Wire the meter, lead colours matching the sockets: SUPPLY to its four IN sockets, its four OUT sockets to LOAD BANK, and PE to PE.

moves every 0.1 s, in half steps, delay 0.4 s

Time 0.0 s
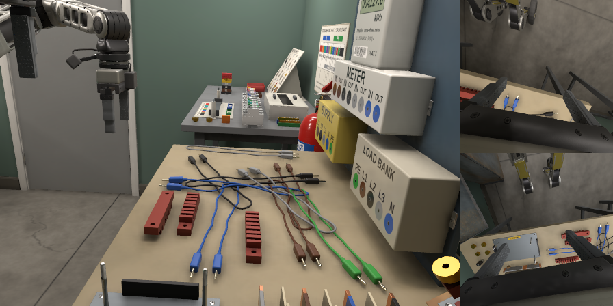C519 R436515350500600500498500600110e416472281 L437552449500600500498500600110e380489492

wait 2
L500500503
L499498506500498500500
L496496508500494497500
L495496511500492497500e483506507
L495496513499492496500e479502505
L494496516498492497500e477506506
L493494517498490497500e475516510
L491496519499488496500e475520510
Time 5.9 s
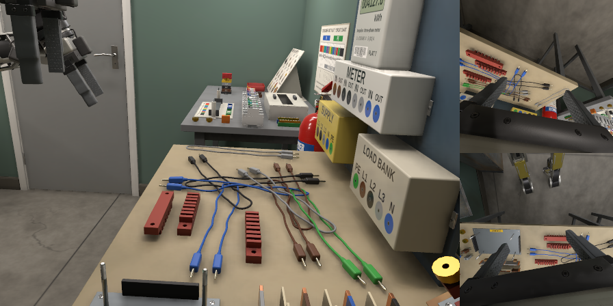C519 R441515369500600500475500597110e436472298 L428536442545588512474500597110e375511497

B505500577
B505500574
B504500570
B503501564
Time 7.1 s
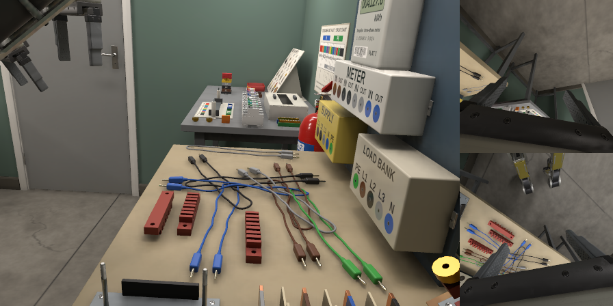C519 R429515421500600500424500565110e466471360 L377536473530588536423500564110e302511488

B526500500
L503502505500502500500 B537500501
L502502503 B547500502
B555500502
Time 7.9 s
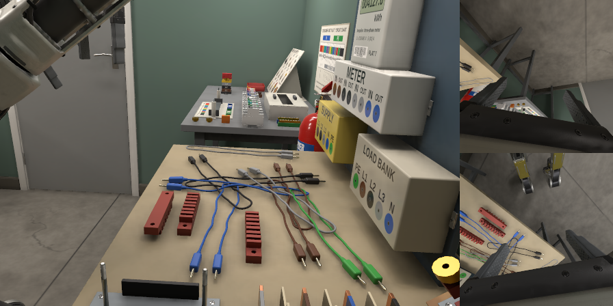C519 R437515436500600500421500562110e476472377 L383535486529588537421500562110e307511498

B561500502
B555500502
B548500502
B539500501
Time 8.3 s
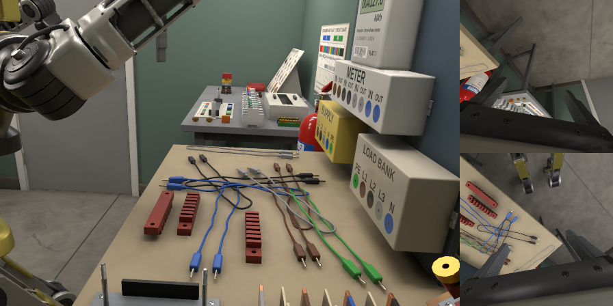C519 R454515459500600500421500561110e493472399 L399536508529588537421500561110e323511520

B529500501
B517500501
B507500499
B501500494
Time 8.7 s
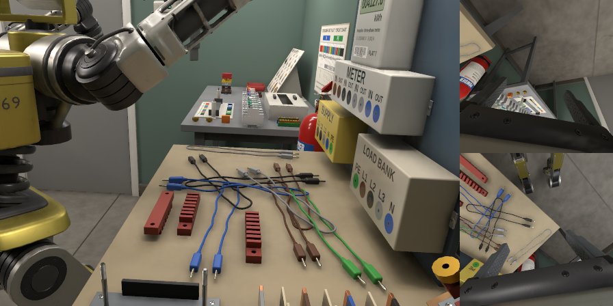C519 R468515479500600500421500561110e508472419 L414536528529588537420500561110e338511539

B500500484
B502500473
R502500499 L503500500 B504500463
B505500454
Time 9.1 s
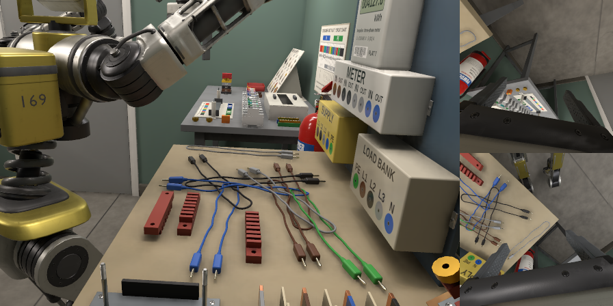C519 R474515486500600500421500561110e514472427 L419536535529588537420500561110e343511546

R502500499 L502500499 B505500445
B505500438
L502500499 B506500432
B506500427
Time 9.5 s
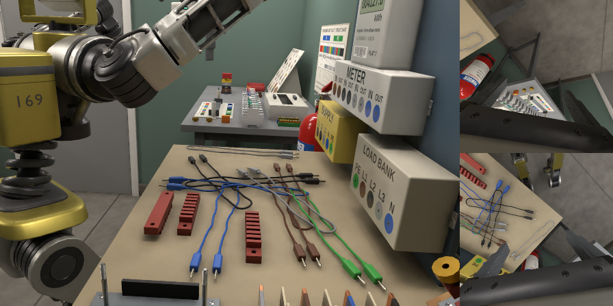C519 R478515481500600500425500566110e513472419 L427536534531588535425500566110e352511551

B507499424
B507499422
B507499421
B506500422
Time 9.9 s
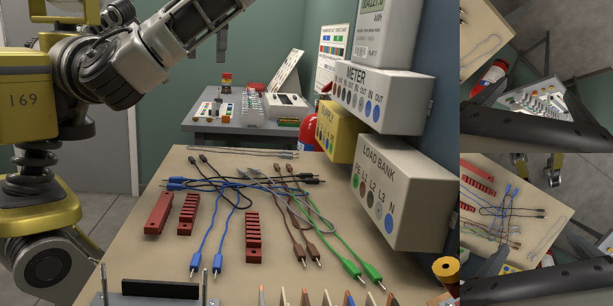C519 R487515468500600500439500579110e511472401 L447536530537588529439500579110e376511560

R499500498 B506500424
B506500428
B506499434
B505499441
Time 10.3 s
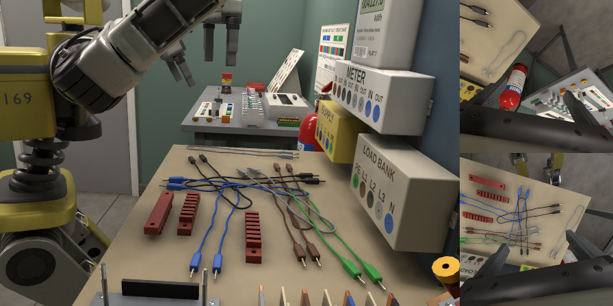C519 R495515450500600500459500591110e502472379 L471536519543588519459500591110e410511566

B504500448
B504500457
R500500503 B503500466
R501500502 B502500476
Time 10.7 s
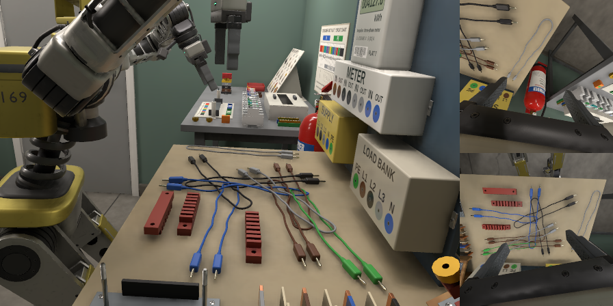C519 R499515432500600500480500598110e490472361 L490536505546588509480500598110e440511564

L498500501 B501500487
R500500503 L498500504
hold
hold
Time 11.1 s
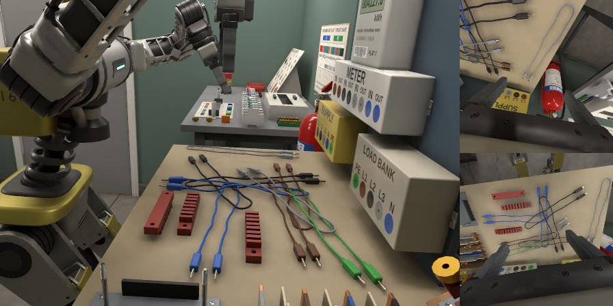C519 R499515421500600500494500600110e481472352 L500536494547588503493500600110e459511559

hold
hold
R500500503
R496500508504502502500
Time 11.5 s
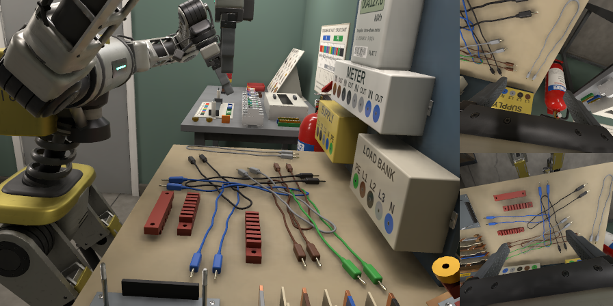C519 R499515419500600500496500600110e479472351 L501536493547588502496500600110e462511558

R492502513511506505500
R488502521515508507500
R482500530518512512500e498502494
R478498538523516515500e497502492
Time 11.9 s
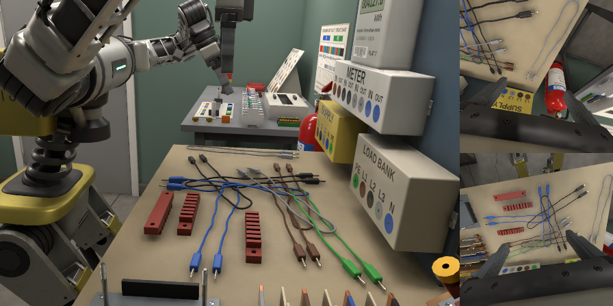C519 R499515420500600500496500600110e479472351 L501536493547588502496500600110e461511558

R475496545527520518500e497506490
R470490551532524521500e499508488
R467482558534528527500e500510486
R467474560538532532500e500510486
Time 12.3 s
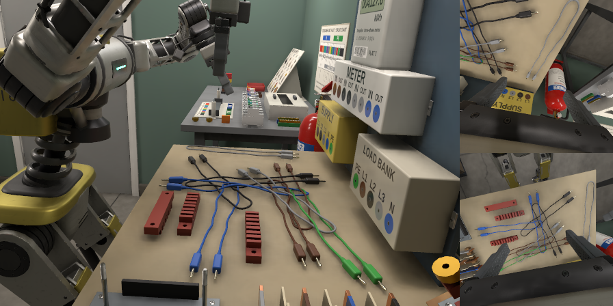C519 R495515425493599513504487599110e479472350 L501536493547588502496500600110e462511558

R469464564539536538500e497512482
R472452564541540544500e497514482
R478440562541544552500e498516480
R487428558543546558500e498516480
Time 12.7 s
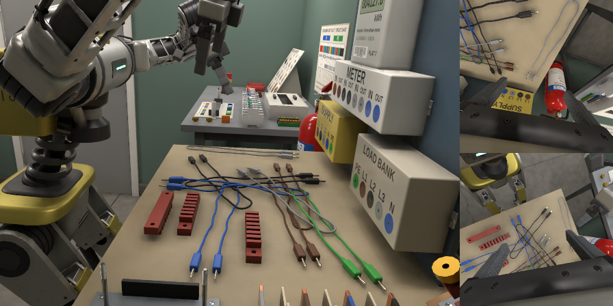C519 R489512437481590538527467591110e479474348 L501536493547588502496500600110e462511558

R501418553543548565500e498516480
R517412544541550572500e498518480
R533410533540552577500e497518478
R551412520542554583500e494520477
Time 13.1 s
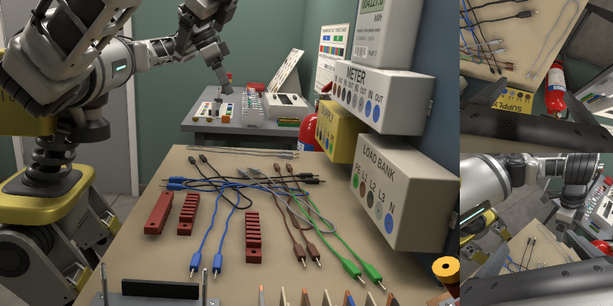C519 R483501451471565571566460564110e479476344 L501536493547588502496500600110e462511558

R568418506541554589500
R585430492539552593500
R598444475541552596500
R609464457541554599500
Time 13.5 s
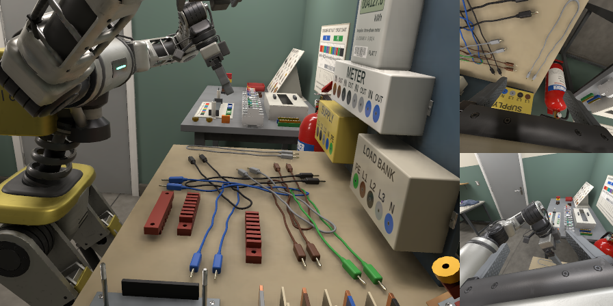C519 R488481459479524595597493523110e478480340 L501536493547588502496500600110e462511558

R618482438542554600500
R619498418545554598500
R616516401549554597500e488532469
R604532384551554596500e485534469
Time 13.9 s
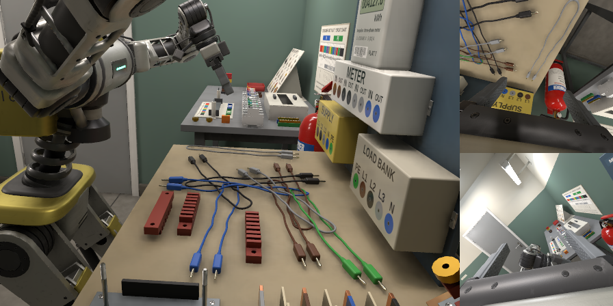C519 R507468456515491598581559493110e477484335 L501536493547588502496500600110e462511558

R589552373550556595500e480534468
R570570370549556590500e476532470
R547584373547554587500e475530471
R525592379543552582500e474528474
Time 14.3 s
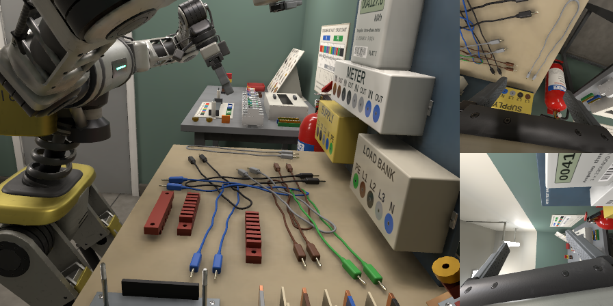C519 R532469437561488578515599503110e473489329 L501536493547588502496500600110e462511558

R502598388540552577500e474526477
R483598399535550573500e475524479
R466594411531548568500
R453588420525544563500
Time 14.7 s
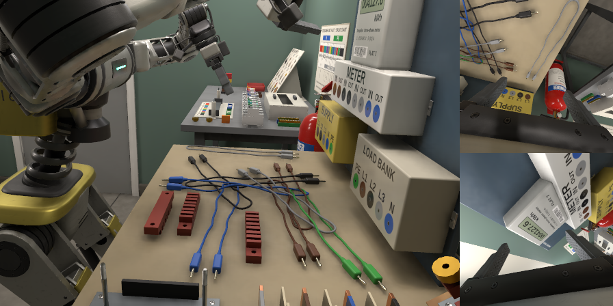C519 R545482413585513551465585538110e468496322 L501536493547588502496500600110e461511558

R446578430520540557500
R443568440517536552500
R440558450514534547500e484516492
R443548457510530542500e487516492
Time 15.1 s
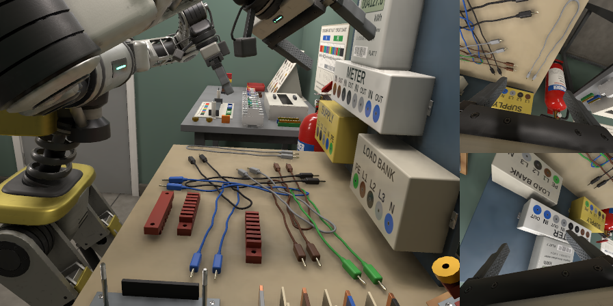C519 R541506388580554525450539577110e462502317 L501536493547588502496500600110e462511558

R447538464507524537500e488510494
R453530472504520529500e488508494
R461522479503516522500
R470516485503512518500
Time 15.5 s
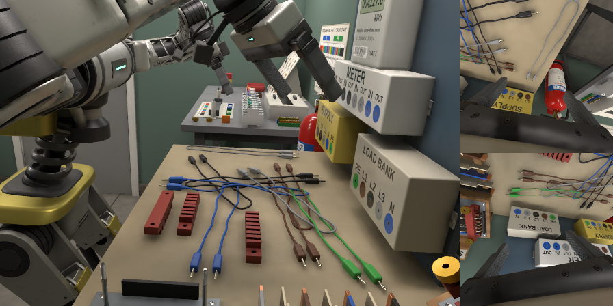C519 R528520375561578514464511592110e457506314 L501536493547588502496500600110e462511558

R479510488502508513500
R490506493500504507500
hold
R500500500
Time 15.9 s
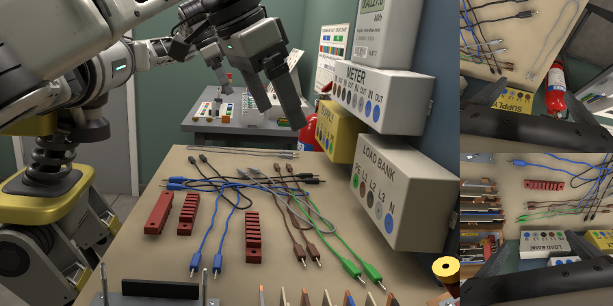C519 R518526370545589510476501597110e454508312 L501536493547588502496500600110e462511558

hold
hold
L513508491500486500490
L528518478500470500473e553488465
L540528467500456500500e566468448
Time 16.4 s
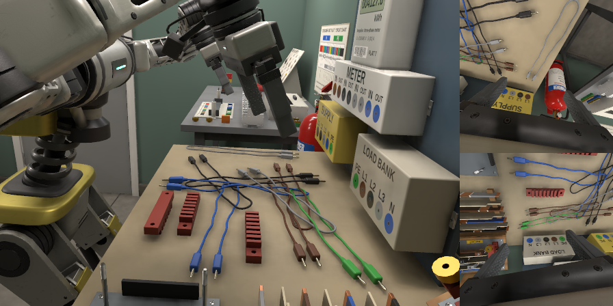C519 R516527368541591509478500598110e453508312 L501536493547588502496500600110e462511558

L547530462500446500483e569450434
L550532460500442500500e564442425
L550534457500442500483e558444420
L550534457500442500500e552450414
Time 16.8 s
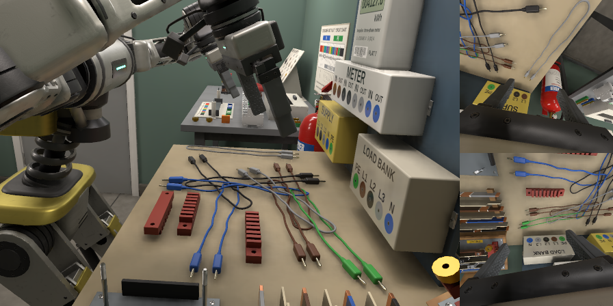C519 R516527368541591509478500598110e453508312 L505538490546588509481500598083e467510555

L549532458499442498482e547464410
L548534456499442498500e541474409
L546534458500442500483e537486407
L536526465500442500500e529498420
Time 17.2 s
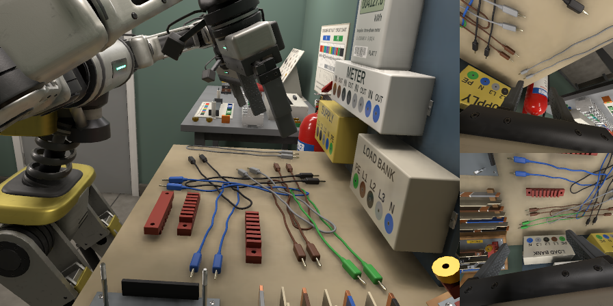C519 R516527368541591509478500598110e453508312 L516546481538588528441499581049e481499539

L523522474499442498492e519496433
L521524478499446498500e516502440
L524534475499450498500
L525560477498456501500
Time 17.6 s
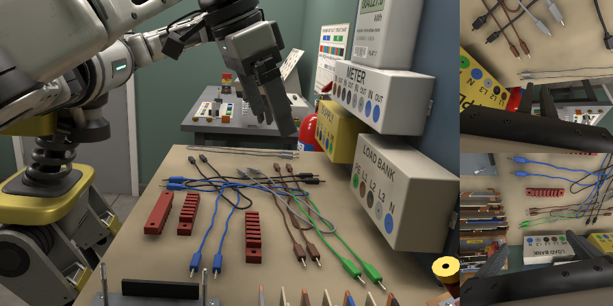C519 R516527368541591509478500598110e453508312 L527553472522588542412499547014e491493519

L524578483500466500500
L514570492500476500500
L504552499499484498500
L501528502499492498500
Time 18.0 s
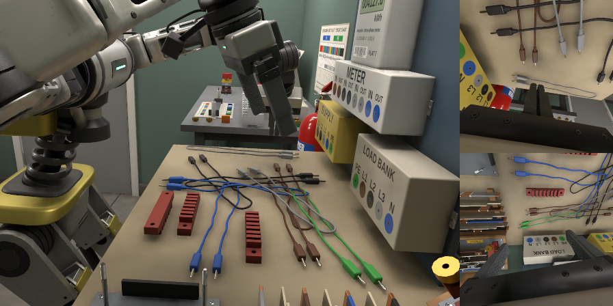C519 R516527368541591509478500598110e453508312 L531558467506588547401500513002e495495504

hold
hold
hold
L500508503500500500519
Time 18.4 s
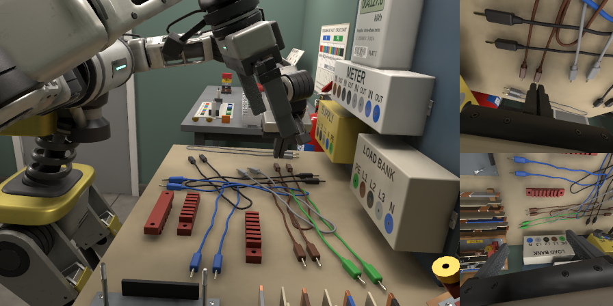C519 R516527368541591509478500598110e453508312 L534573465496588547400500491002e499505498

L500518503
L500524500
L500526500e501506494
L500526500
L500518500
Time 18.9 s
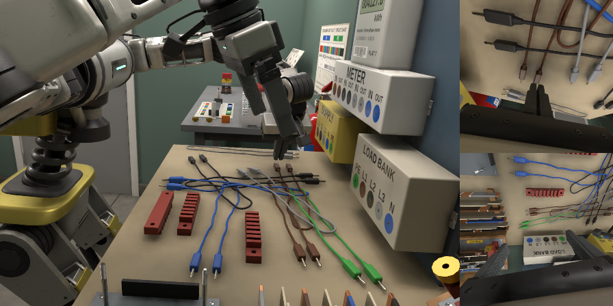C519 R516527368541591509478500598110e453508312 L534574465496588547400500491007e499507498

L500510500
hold
hold
L500500500500500500479
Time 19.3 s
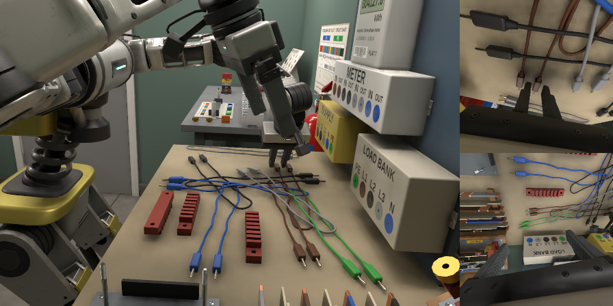C519 R516527368541591509478500598110e453508312 L534580465496588547400500491021e499509497

hold
hold
hold
hold
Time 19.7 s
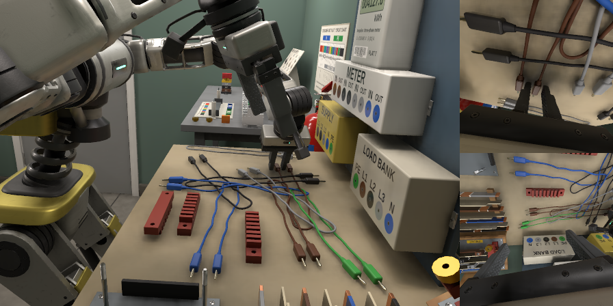C519 R516527368541591509478500598110e453508312 L534581465496588547400500491021e499509497

hold
L500498524
L501492550500502500500
L504476568500506500500
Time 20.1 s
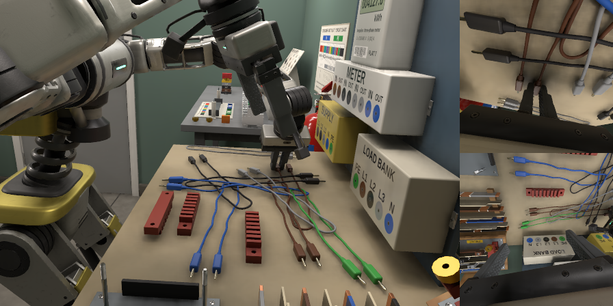C519 R516527368541591509478500598110e453508312 L534581465496588547400500491012e499509497

L504462568500512500500
L502452545500526500500
L501448519500540500500
L499448506501550502500e481456528
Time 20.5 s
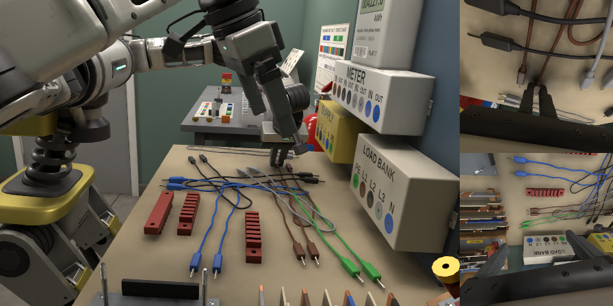C519 R516527368541591509478500598110e453508312 L534580472497588547400500493012e499508502

L497452507503556500500
L497454510502558499500
L497458510500558500500
L498464511500558500500
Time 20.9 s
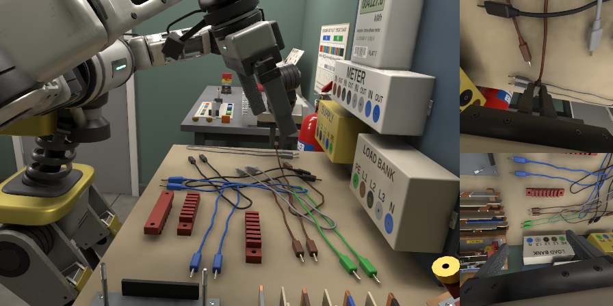C519 R516527368541591509478500598110e453508312 L535569480508588546401500516012e495501514

L498470514500560500500e463480555
L496476525500560500500
L493482535501558502500
L496492540501558502500
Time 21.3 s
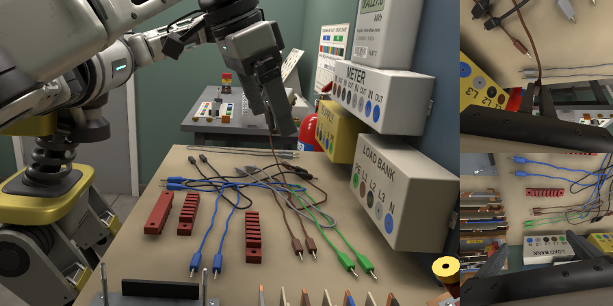C519 R516527368541591509478500598110e453508312 L534560482527588539418500557012e490494522

L505502538500558500500
L529514534500556500500
L556522527500554500500e478526531
L575528516500546500500e502520506
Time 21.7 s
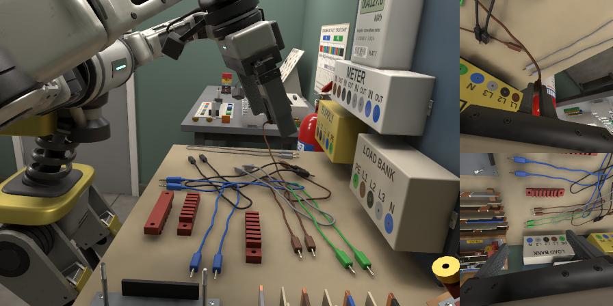C519 R516527368541591509478500598110e453508312 L533555488541588524450500587012e480491536

L581528507502536499500
L569524500502524499500
L550518499
L528508498500504500500
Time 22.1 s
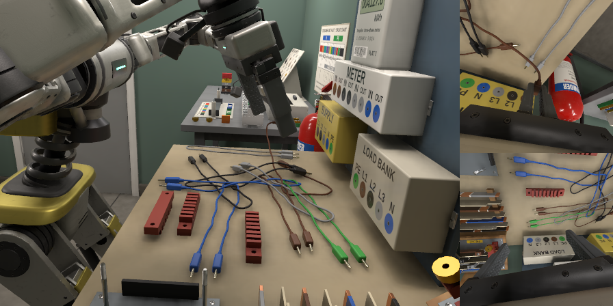C519 R516527368541591509478500598110e453508312 L542558495547588505489501599012e472497548

L509502499
L500500500
hold
hold
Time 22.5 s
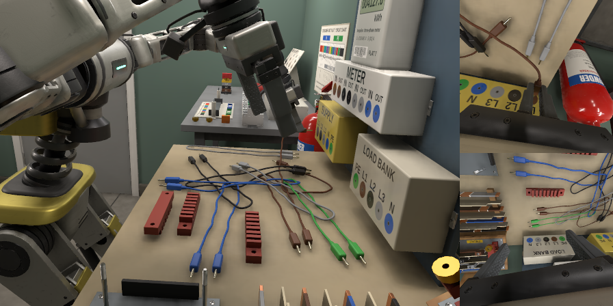C519 R516527368541591509478500598110e453508312 L555563495548588498504500600012e476501545

hold
hold
L504500499
L512500499501500502500
L514500500
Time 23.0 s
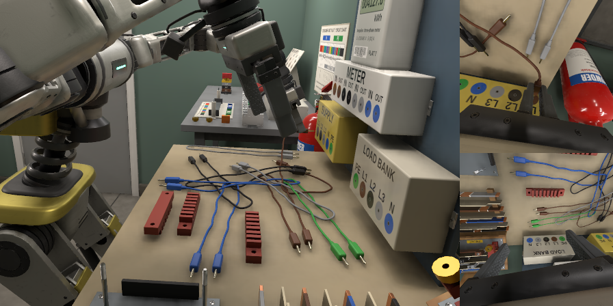C519 R516527368541591509478500598110e453508312 L555563495548588498504500600012e477501545

L517500500
L523500498
L529500499
L532500500
L533500499
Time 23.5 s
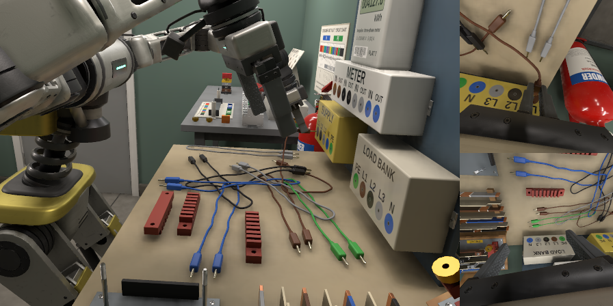C519 R516527368541591509478500598110e453508312 L557563495547588498504500600012e478501543

L530500501
hold
hold
L508500501e497494502
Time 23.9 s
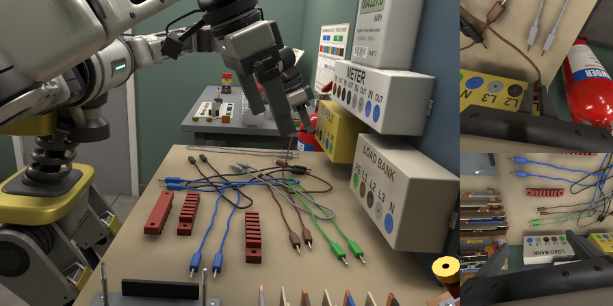C519 R516527368541591509478500598110e453508312 L561563495546589498504500600012e481502540

L498500501e491494509
L497500502e493496507
hold
hold
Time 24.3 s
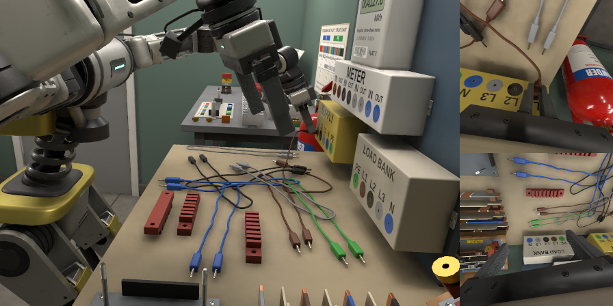C519 R515527368542591509478500598110e453508312 L562563495545589499504500600012e482503539

L498500501500500500510
L498500501500500500509
hold
hold
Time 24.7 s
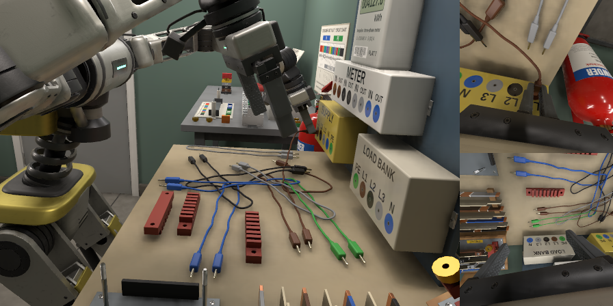C519 R516527368541591509478500598110e453508312 L562563495547588498504500600012e481502540

L497496500
L486482500
L472468498
L466466487499496498500
